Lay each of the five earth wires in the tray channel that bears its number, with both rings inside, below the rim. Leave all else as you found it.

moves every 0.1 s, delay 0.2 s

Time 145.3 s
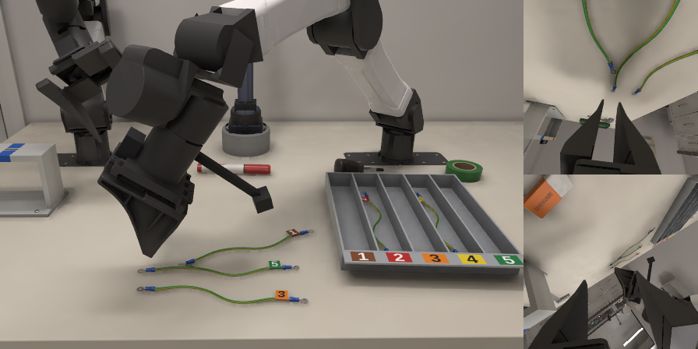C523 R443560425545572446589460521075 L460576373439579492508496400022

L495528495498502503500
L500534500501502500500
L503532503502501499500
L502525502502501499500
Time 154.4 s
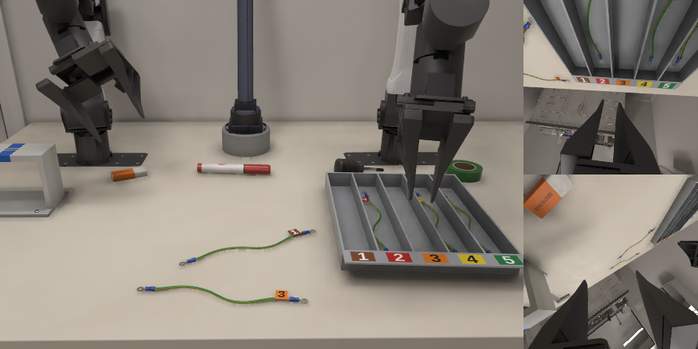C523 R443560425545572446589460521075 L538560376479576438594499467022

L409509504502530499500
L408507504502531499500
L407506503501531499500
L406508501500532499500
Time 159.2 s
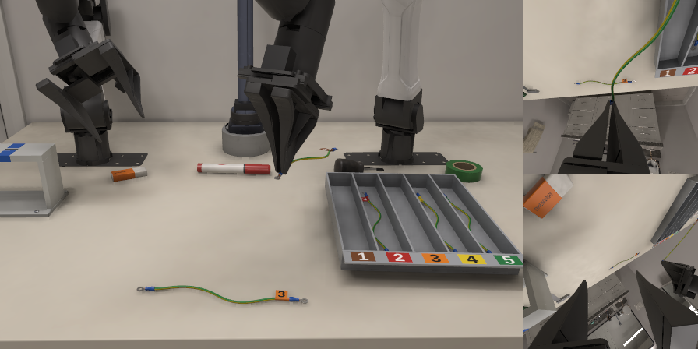C523 R443560425545572446589460521075 L508555382477582447593502464005

L549501509500474501500
L534502508501481500500
L520502507
hold
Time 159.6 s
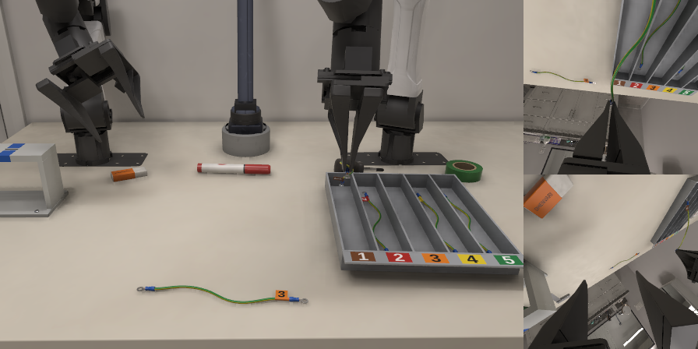C523 R443560425545572446589460521075 L525555384493582443600503492005

L507501505
hold
hold
hold
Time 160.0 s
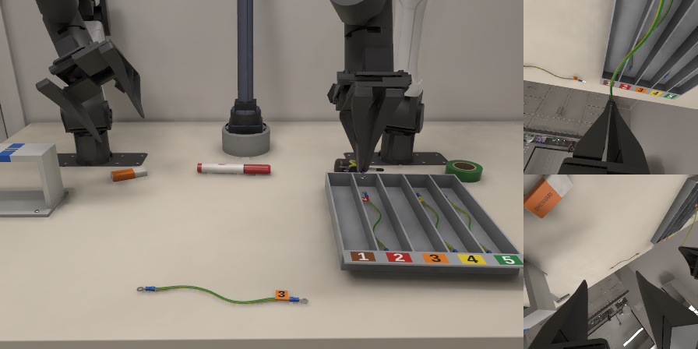C523 R443560425545572446589460521075 L528555384497582443600503500005

hold
hold
hold
L503501500499497500500
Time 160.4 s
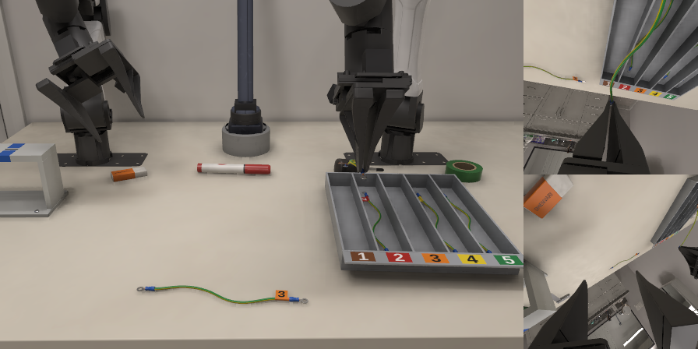C523 R443560425545572446589460521075 L528555384497582443600503500005

L500505495497497501500
L497512490496496502500
L494520484495497502500
L493529481494497502500
L493537479494498502500
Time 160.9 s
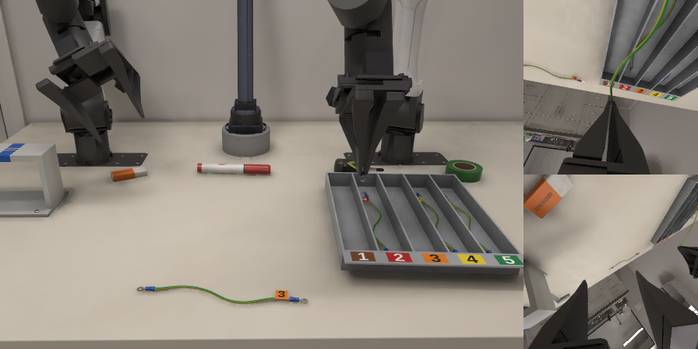C523 R443560425545572446589460521075 L528557383497581441600504501005

L495545480494499501500
L498548483494499500500
L501549488495500498500
L504547495497500497500
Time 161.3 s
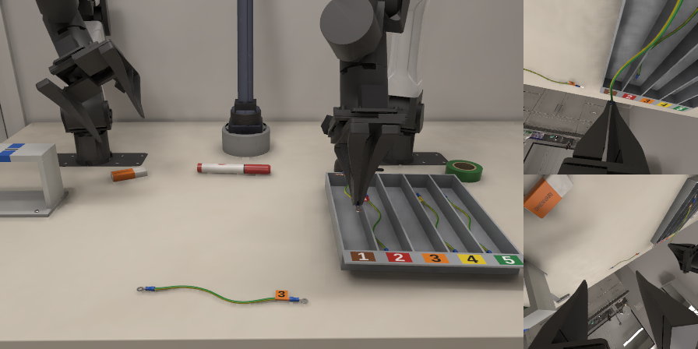C523 R443560425545572446589460521075 L527567380497580440600505502005

L505538499499500497500
L505528501500500497500
L504516499
L503509498499500498500
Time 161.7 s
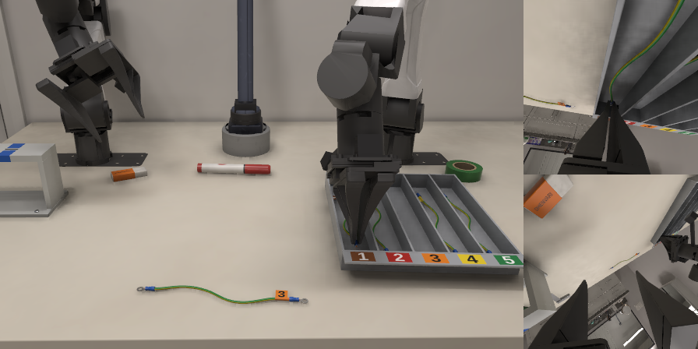C523 R443560425545572446589460521075 L528581381499580440600503502005

hold
L503507499
hold
hold
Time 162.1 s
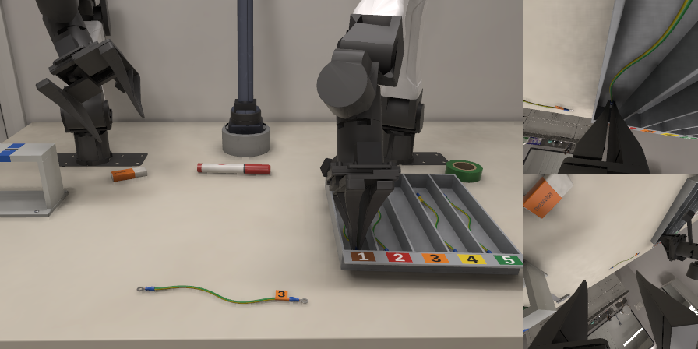C523 R443560425545572446589460521075 L527581380499579439600503502005

L504507501501500498507
hold
hold
hold
L503506501
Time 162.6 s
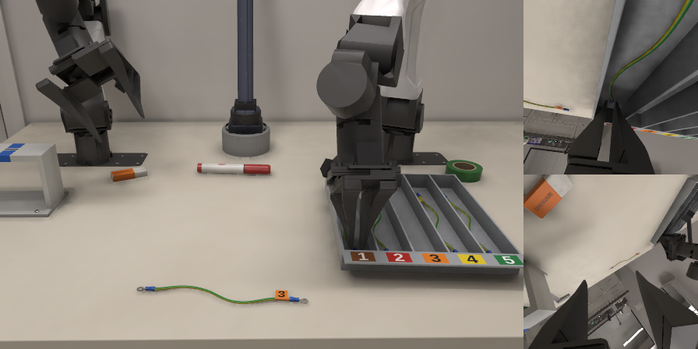C523 R443560425545572446589460521075 L527582380499579439600503502012

L503500501
L502491500500501499500
L501476500
L497460498499504500500
L486449495498510501500
L474444491497518501509
L461454492498529499500
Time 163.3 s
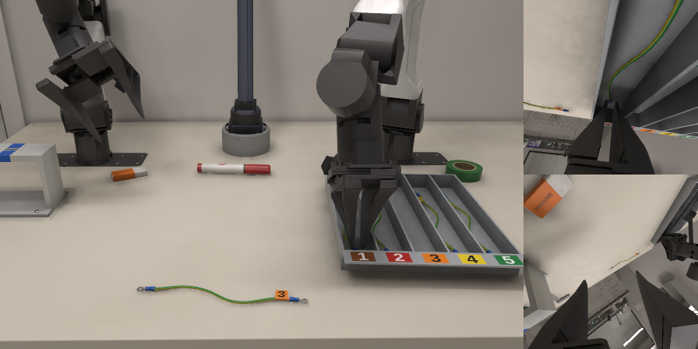C523 R443560425545572446589460521075 L527578380499580440600502501012

L450470495500539495500
L443484498501546493500
L439498496502551491500
L438507496502553490500
